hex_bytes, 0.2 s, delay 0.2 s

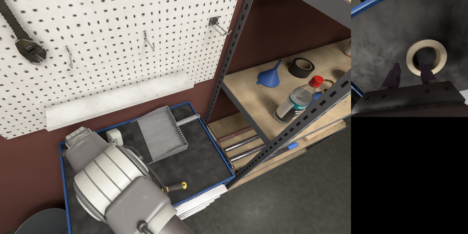R -266 753 256, 0 100 -1, -24 1 97, 49. Camera 1766, 4 83 56, 100 -5 0

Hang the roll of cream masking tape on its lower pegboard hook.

8047FF84B8008008007A9
